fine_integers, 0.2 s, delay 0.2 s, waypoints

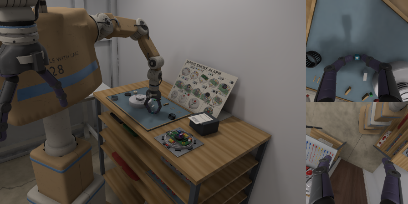R 291 -287 464, 0 0 -100, 0 100 0, 126, tips 0 -74 146, 0 74 147. L 167 566 27, -1 0 -100, -100 -9 1, 20, tips 0 18 146, 0 -19 146. Base. Camera 666 -553 707, -36 82 -45, 90 43 5
29121,-28658,46406,-31,-31393,-5,12610,0,-7440,14611,0,7366,14673,16740,56567,2700,23194,-21134,-72,1993,0,1800,14568,0,-1853,14608,0,0,0

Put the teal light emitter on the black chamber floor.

29070,-28729,46414,-32,-31405,-20,12610,0,-7436,14613,0,7360,14675,16692,56564,2715,23375,-20987,-66,532,0,1015,14568,0,-1102,14611,-5,-40,2
